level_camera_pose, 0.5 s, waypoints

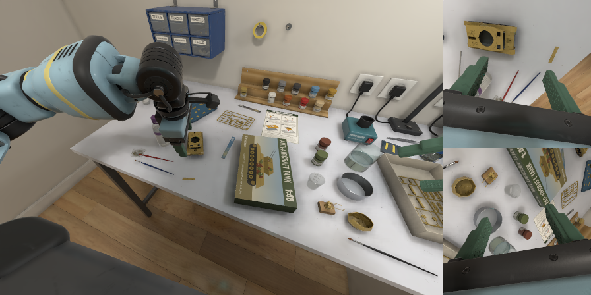R 362 233 168, -49 79 37, -67 -61 43, 78. L -103 304 323, -1 97 26, -5 26 -97, 80. Base. Head 16 46. Camera 431, 0 72 69, 100 0 0
R591558292451579537433439543078 L474576331499597526495526403080 B500500500 E500500

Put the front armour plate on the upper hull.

L474579325500599515434512426080
